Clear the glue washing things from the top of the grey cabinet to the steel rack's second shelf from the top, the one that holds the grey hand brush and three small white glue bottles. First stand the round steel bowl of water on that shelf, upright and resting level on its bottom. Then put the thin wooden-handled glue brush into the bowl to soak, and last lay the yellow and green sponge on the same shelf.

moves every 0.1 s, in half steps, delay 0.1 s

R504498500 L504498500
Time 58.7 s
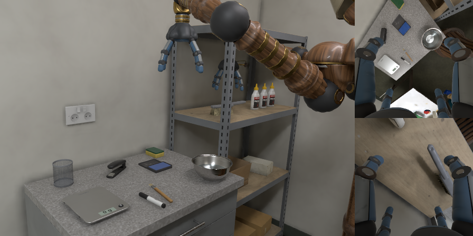C512 R583537699500600500429500430195t500390679i609500679m500609679r391500679e684484675 L506504545500600500571500570195t500610679i610500679m500390679r390500679e540468452

Lt500502499i502500499m500498499r498500499
Lt500510494i510500495m500490495r490500495
Lt500519488i520500489m500480489r480500489
Lt500523483i524500485m500476485r476500485
Lt500517487i519500487m500481487r481500487
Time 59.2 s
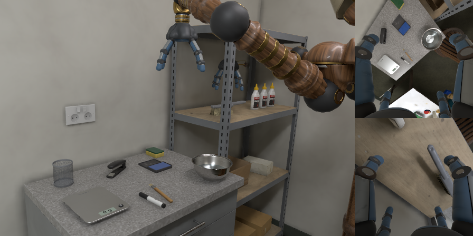C512 R583537699500600500429500430195t500390679i609500679m500609679r391500679e684484675 L506504545500600500571500570195t500624670i623500672m500377672r377500672e540469452

Lt500510491i511500492m500489492r489500492
Lt500503497
hold
Lt500496503i499500500m500501500r501500500
L506504501500496500500t500490508i493500504m500507504r507500504
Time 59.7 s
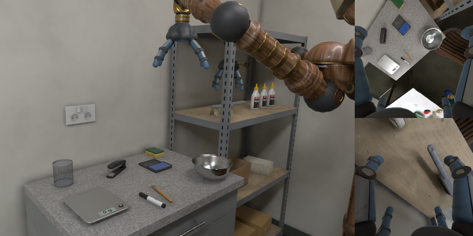C512 R583537700500600500429500430195t500390679i609500679m500609679r391500679e684484675 L506504545500600500571500570195t500637659i638500662m500362662r362500662e540469452

L508514502499490498500t500487510i487500507m500513507r513500507
L514530503499482498500t500498501i496500502m500504502r504500502
L520544506500472496500t500493503i486500507m500514507r514500507
L523552506498466494500t500499502i499500501m500501501r501500501
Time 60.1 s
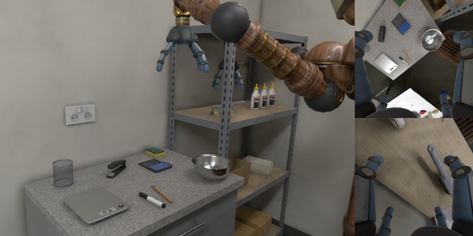C512 R583537700500600500429500430195t500390679i609500679m500609679r391500679e684484675 L507508546501600499565500576195t500626667i628500667m500372667r372500667e540469452

L522556505498466494500t500499502i497500503m500503503r503500503
L523556506500466496500t500500501m500499500
L525556505500464496500t500495502i490500505m500510505r510500505
L525556505498464494500t500498501i499500500m500501500r501500500
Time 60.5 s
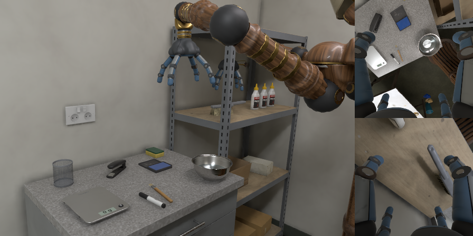C512 R583537700500600500429500430195t500390679i609500679m500609679r391500679e684484675 L512521547506600499543499590195t500625669i625500670m500375670r375500670e540471450

L523556506498466494500
L523556506498466494500m500496498e478544500
L523554506500466496500t500501500e476552499
L522554505500466496500e486534500
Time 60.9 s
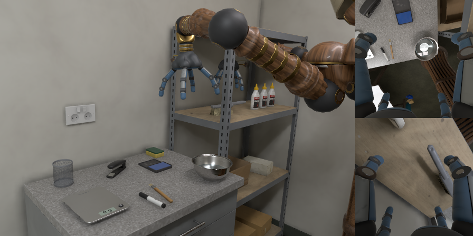C512 R583537699500600500429500430195t500390679i609500679m500609679r391500679e684484675 L516532548510600499520499598195t500623670i623500671m500378670r378500671e538476449

L522550505498466494500e493516500
L525548505498464494500
L525548505500464496500
L524548504500466496500
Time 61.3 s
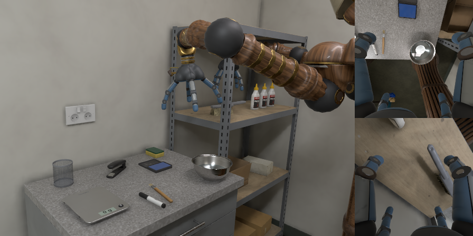C512 R583537699500600500429500430195t500390679i609500679m500609679r391500679e684484675 L521546550514599501490501599195t500624670i624500670m500377670r377500670e536480447

L521546503498466494500
L521544503498466494500
L524544504500466496500
L524542504500464496500
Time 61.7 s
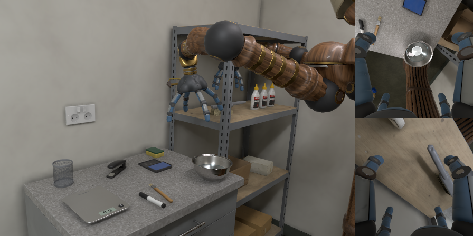C512 R583537700500600500429500430195t500390679i609500679m500609679r391500679e684484675 L525556551518598503464503593195t500624670i624500670m500377670r377500670e536482446

L524542504500464496500
L522540505501466494500
L522540505500466493500
L524538504498466494500
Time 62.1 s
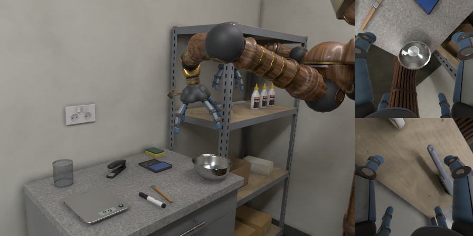C512 R583537699500600500429500430195t500390679i609500679m500609679r391500679e684484675 L530566552520598508440506580195t500624670i624500670m500377670r377500670e536484444

L524538504500466496500
L524538504500464496500
L524536504500464496500
L523534502500466496500
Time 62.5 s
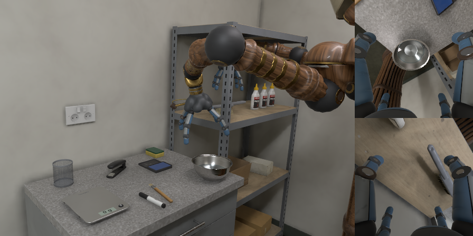C512 R583537700500600500429500430195t500390679i609500679m500609679r391500679e684484675 L534575553522597512421510560195t500624670i624500670m500377670r377500670e536485443

L523534502498466494500
L523534502498464494500
L524536504500466496500
L522534505500466496500
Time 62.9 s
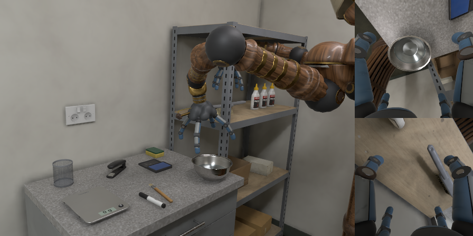C512 R583537700500600500429500430195t500390679i609500679m500609679r391500679e684484675 L539584554522596517408515537195t500624670i624500670m500377670r377500670e537486442

L524532504498466494500
L523532502497464495500
L524534501498464497500e493512504
L521530503500470496500e490536495
